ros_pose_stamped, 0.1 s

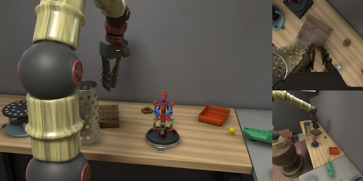R 590 -148 178, 17 11 -98, 48 -88 -2, 18. Base. Camera -527 -82 606, 91 -14 -38, -15 -99 0
pose: {position: {x: 0.5903, y: -0.1483, z: 0.1777}, orientation: {x: -0.964, y: -0.246, z: -0.095, w: 0.033}}
gripper: {position: 0.0180}
base: {forward: 0.0000, left: 0.0000, turn_left: 0.000}

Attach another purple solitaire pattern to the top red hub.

pose: {position: {x: 0.5959, y: -0.1054, z: 0.1540}, orientation: {x: -0.981, y: -0.166, z: -0.093, w: 0.021}}
base: {forward: -0.0001, left: 0.0000, turn_left: 0.000}
